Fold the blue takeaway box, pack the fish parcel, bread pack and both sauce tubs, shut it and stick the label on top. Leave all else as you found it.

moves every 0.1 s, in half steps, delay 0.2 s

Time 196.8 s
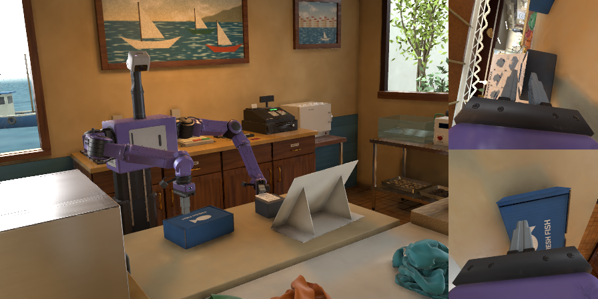C511 R454643654500600500437500578000e372571658 L543657745502500400500600500025e510586831

L499500550
hold
hold
hold
hold
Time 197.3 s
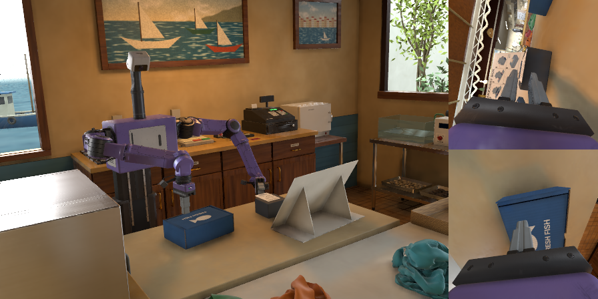C511 R454643654500600500437500578000e372571658 L543657754502500400500600500025e508584834

L498480510
L495466519500498500500
L496478527
L498504523500500500500
L502522499
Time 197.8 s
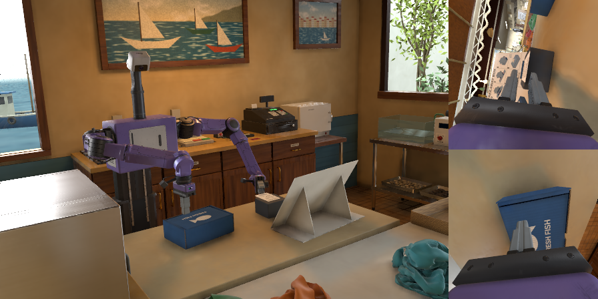C511 R454643654500600500437500578000e372571658 L542653757503500400500600500025e506582839

L505522475
L505514471
L501506482
hold
hold
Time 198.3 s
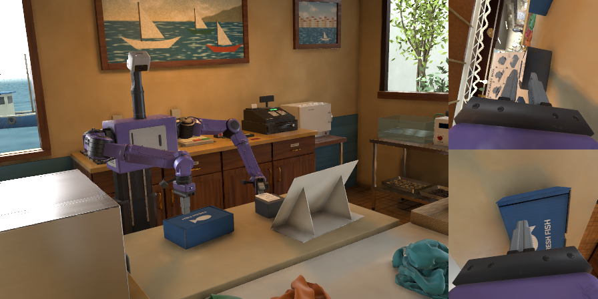C511 R454644654500600500437500578000e372571658 L543657754502500400500600500025e508584834

hold
hold
L502500470
L500500446
L499498442
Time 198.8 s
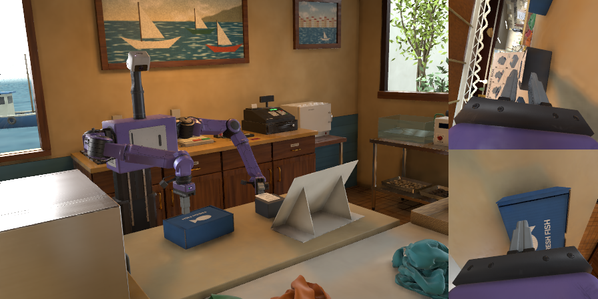C511 R454643654500600500437500578000e372571658 L543657753502500400500600500025e508584834

L500500462
hold
L502500496
hold
L500498500500500500475
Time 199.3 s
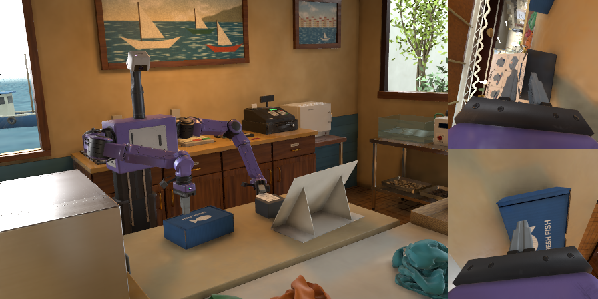C511 R454643654500600500437500578000e372571658 L543657745502500400500600500025e510585830

L499500498
L499500498
hold
hold
hold
L499500498500502500525
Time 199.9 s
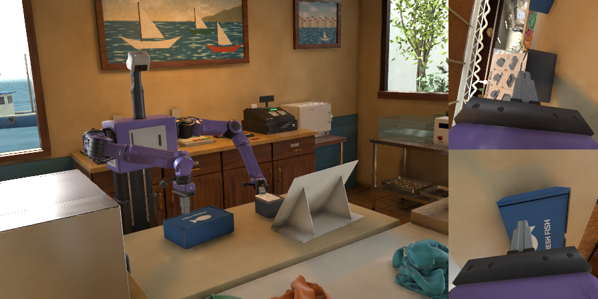C511 R454643654500600500437500578000e372571658 L543657745502500400500600500000e510585830

hold
hold
hold
L501500517
L499498552
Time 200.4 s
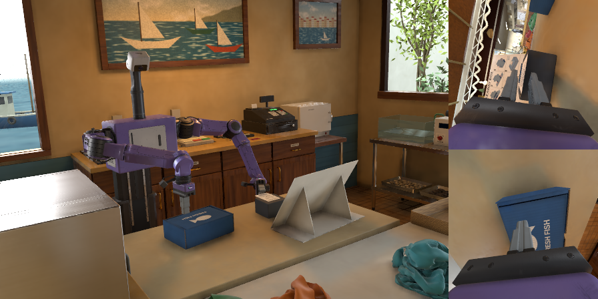C511 R454644654500600500437500578000e372571658 L543657745501500400500600500025e510586830

L499498565
L499498550
L499498521500500500500
hold
L499500498
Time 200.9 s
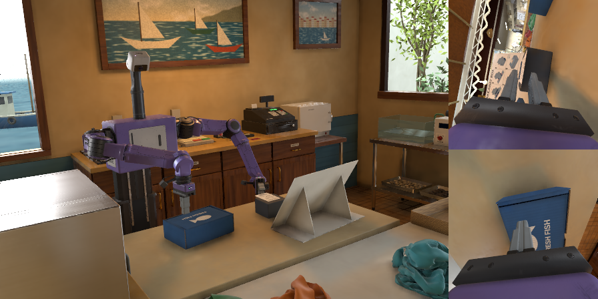C511 R454643654500600500437500578000e372571658 L543657754502500400500600500025e508584834

hold
L498496501
L496482511
L495468519
L497482525
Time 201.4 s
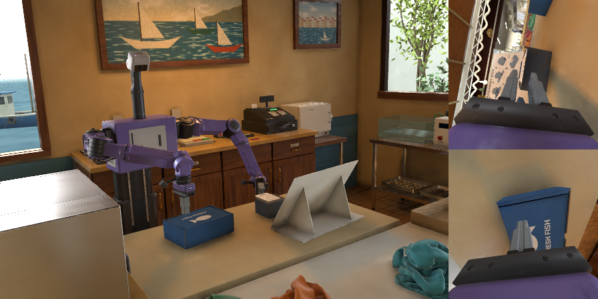C511 R454643654500600500437500578000e372571658 L543656754502500400500600500025e507584835

L499506521
L502522499
L504522476
L505514471
L501506482
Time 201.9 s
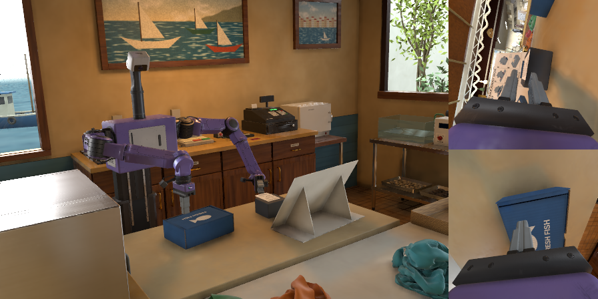C511 R454643654500600500437500578000e372571658 L543656756502500400500600500025e507584836

hold
hold
hold
hold
L500500484
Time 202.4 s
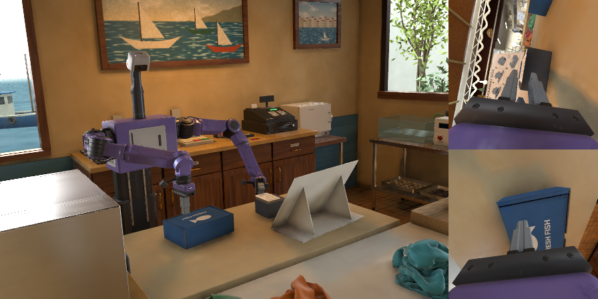C511 R454643654500600500437500578000e372571658 L543657754502500400500600500025e508584834

L499500470
L500498459
L500500459
L501500466
L501500476
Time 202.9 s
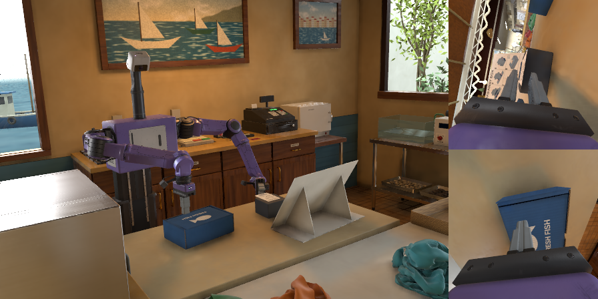C511 R454643654500600500437500578000e372571658 L543657749502500400500600500025e509585832

L500498487
hold
hold
L500500500500500500475
hold
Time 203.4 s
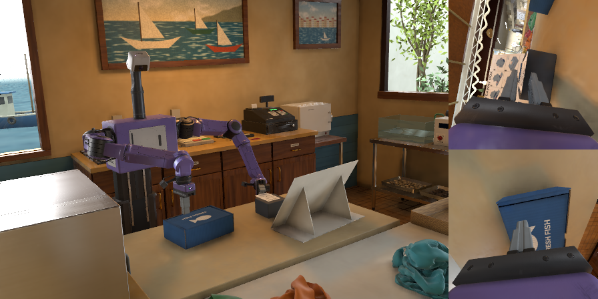C511 R454643654500600500437500578000e372571658 L543657745502500400500600500025e510585830

hold
hold
hold
hold
L500500500500500500525
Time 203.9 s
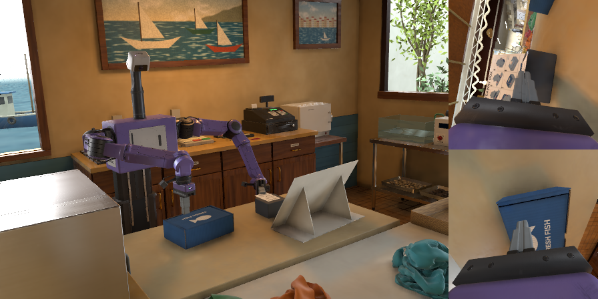C511 R454643654500600500437500578000e372571658 L543657745502500400500600500000e510585830

hold
hold
hold
L498500517
L499498550
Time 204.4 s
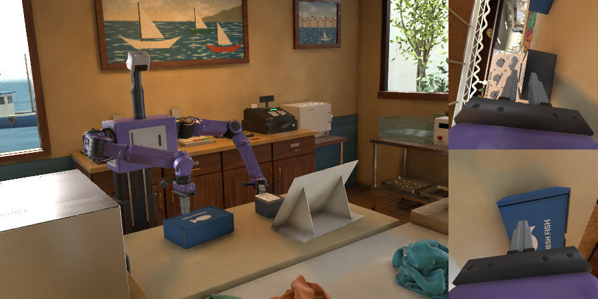C511 R454643654500600500437500578000e372571658 L543657745502500400500600500025e510585830

L498500564
L499500550
L498500523
hold
hold
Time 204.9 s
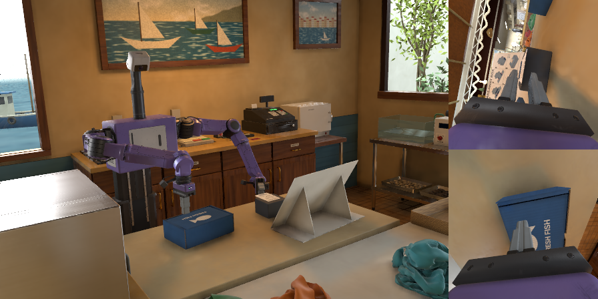C511 R454643654500600500437500578000e372571658 L543657754502500400500600500025e508584834

hold
L500498472
L501500448
L502500442
L501500460
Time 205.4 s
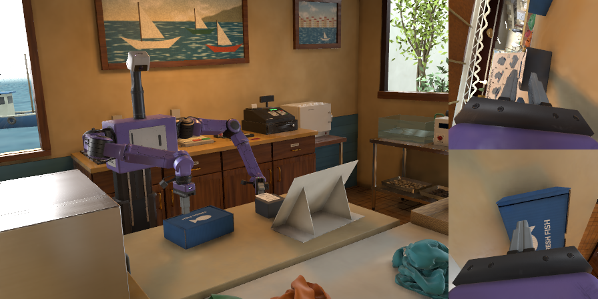C511 R454643654500600500437500578000e372571658 L543657750502500400500600500025e509585832

L501500482
hold
hold
L500500500500500500475
hold
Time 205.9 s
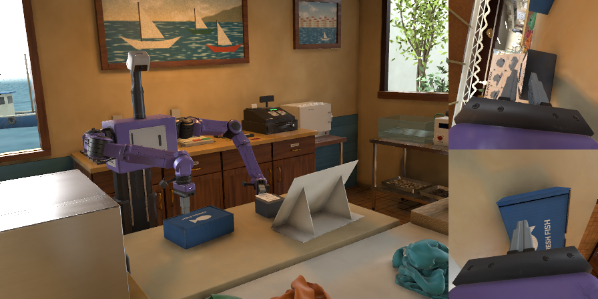C511 R454643654500600500437500578000e372571658 L543657745502500400500600500025e510585830

hold
hold
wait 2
R495500497 L499488498
R490500490 L499474498
R484500487 L499456498
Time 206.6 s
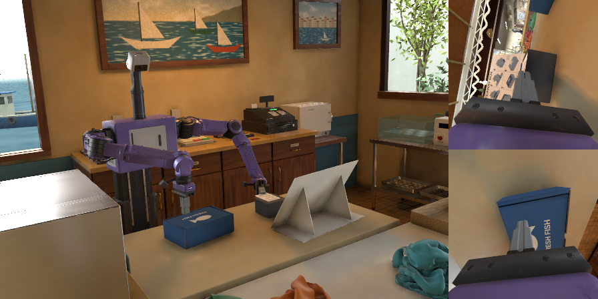C511 R454643654500600500437500578000e372571658 L543657745502500400500600500000e510585830

R482500487 L500442500
R482500487 L498430501
R483498488 L496424498
L475426479500498500500
L451434455500494500500
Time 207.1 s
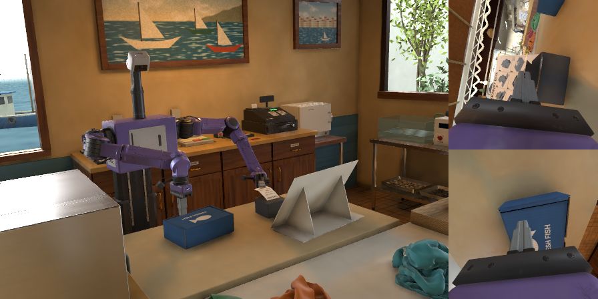C511 R451644651500600500437500578000e369570657 L543645745502500400500600500000e505581840

R499500498 L423456431500492500500
L408480418500492500500
L399500410500494500500
L396508409500494500500
L394510411
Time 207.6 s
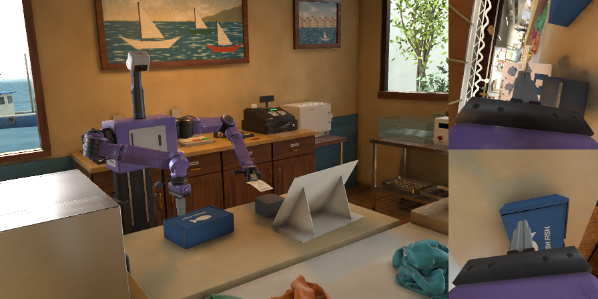C511 R450643651500600500437500578000e369570657 L526637729507500400500600500000e502580844

L391508413
L387502414500498500500e537516431
L386494417500496500500
L383490422
L381488426
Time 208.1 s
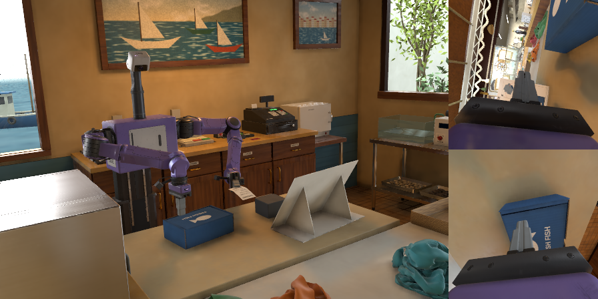C511 R450643651500600500437500578000e369570657 L506637712509500400500600500000e510583830

L379488430502498499500
L379490430
L381490429502496499500
L381494429500494500500
L380498428500494500500
